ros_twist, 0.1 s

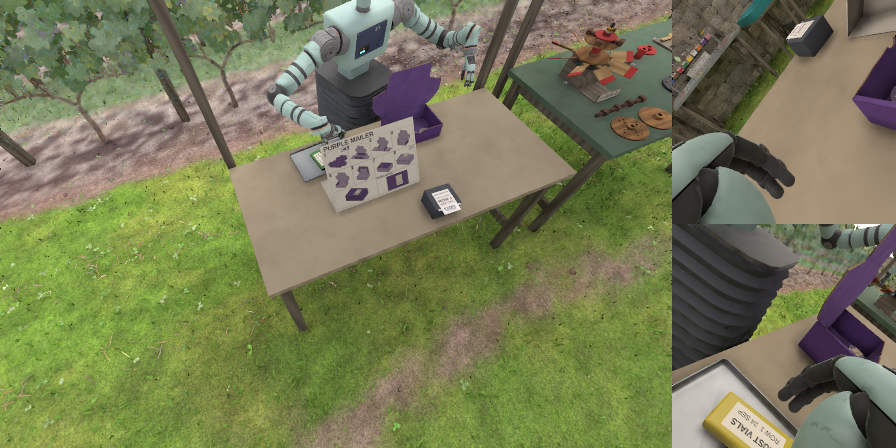R 310 -407 897, -21 1 -98, 5 100 0, 63, tips 13 1 104, 18 77 105, 3 77 105. L 484 278 974, 0 0 -100, -87 50 0, 40, tips 13 -13 104, 18 -65 105, 3 -65 105. Base. Camera 1211 -1077 1964, -43 31 -85, 63 78 -3

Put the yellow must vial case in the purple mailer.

right_twist: {linear: {x: 0.029, y: 0.075, z: -0.095}, angular: {x: 0.00, y: 0.00, z: 0.00}}
right_gripper: {position: 0.063}
right_thumb: {thumb_x: 0.000, thumb_y: 0.000, thumb_z: 0.000}
right_index: {index_x: 0.000, index_y: 0.000, index_z: 0.000}
right_middle: {middle_x: 0.000, middle_y: 0.000, middle_z: 0.000}
left_twist: {linear: {x: 0.000, y: 0.000, z: 0.000}, angular: {x: 0.00, y: 0.00, z: 0.00}}
left_gripper: {position: 0.040}
left_thumb: {thumb_x: 0.000, thumb_y: 0.000, thumb_z: 0.000}
left_index: {index_x: 0.000, index_y: 0.000, index_z: 0.000}
left_middle: {middle_x: 0.000, middle_y: 0.000, middle_z: 0.000}
cmd_vel: {linear: {x: 0.000, y: 0.000}, angular: {z: 0.00}}
